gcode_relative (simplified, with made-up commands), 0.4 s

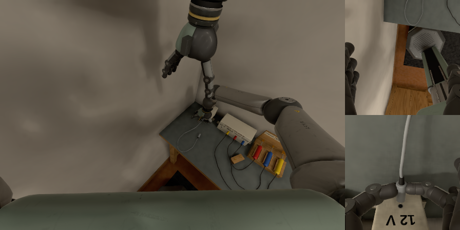R 622 -238 32, 14 -6 -99, 59 81 4, 7, tips 0 -14 127, 23 78 145, 0 10 129, -23 78 145. L 422 -55 535, 6 8 -99, -65 -75 -10, 126, tips 0 76 145, 23 -74 147, 0 -74 147, -23 -74 147. Base. Camera 130 -3 751, 60 -1 -80, -2 -100 0

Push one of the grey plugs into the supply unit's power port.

T1 G91 G1 X8.9 Y-8.3 Z0.1 A0.0 B0.1 C0.2 S0.0
